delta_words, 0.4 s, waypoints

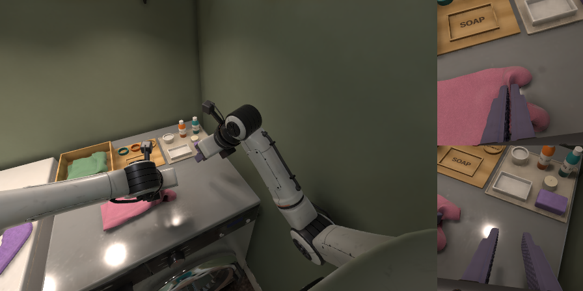R -50 417 447, -40 80 45, 75 0 66, 36. L -201 493 376, -19 81 55, 94 0 33, 4. Head -27 40. Camera 524, 0 64 77, 100 0 0

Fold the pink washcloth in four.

R right 0 L left 1 down 4 near 1 tipaway 0 open 36 E501499
